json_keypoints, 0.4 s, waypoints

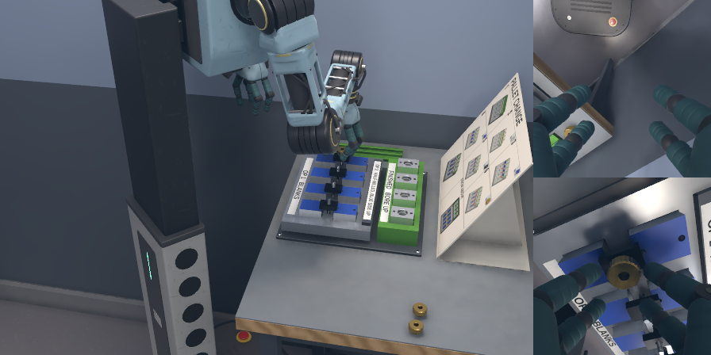R 338 -68 51, -12 -6 -99, 41 -91 1, 35, tips 19 -25 131, 19 26 131, -19 24 131, -19 -24 131. L 243 182 104, 0 0 -100, -8 100 0, 52, tips 19 34 131, 19 -34 131, -19 -34 131, -19 34 131. Base. Camera -548 -1219 922, 42 72 -55, 85 -52 -3
{"right": {"points": [351.9, -60.8, 169.6, 326.4, -43.4, 50.4, 348.8, -93.4, 50.9], "thumb": [18.5, -25.1, 130.8], "index": [18.6, 25.9, 131.2], "middle": [-18.6, 23.7, 130.7], "ring": [-18.6, -23.6, 130.6]}, "left": {"points": [242.8, 182.2, 223.9, 239.9, 217.9, 103.9, 245.2, 146.5, 103.9], "thumb": [18.7, 33.9, 131.4], "index": [18.6, -34.0, 131.0], "middle": [-18.6, -33.8, 131.1], "ring": [-18.6, 33.7, 131.0]}, "base": [0.0, 0.0, 0.000]}

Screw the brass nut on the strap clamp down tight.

{"right": {"points": [353.4, -62.9, 169.0, 325.2, -78.8, 50.4, 379.3, -81.5, 50.2], "thumb": [18.5, -25.2, 131.6], "index": [18.6, 25.7, 131.2], "middle": [-18.6, 24.0, 130.4], "ring": [-18.6, -24.4, 130.6]}, "left": {"points": [242.7, 182.2, 223.9, 239.8, 218.0, 104.0, 245.2, 146.7, 103.9], "index": [18.6, -33.8, 131.0], "middle": [-18.6, -34.1, 131.2], "ring": [-18.6, 34.0, 131.0]}, "base": [0.0, 0.0, 0.001]}
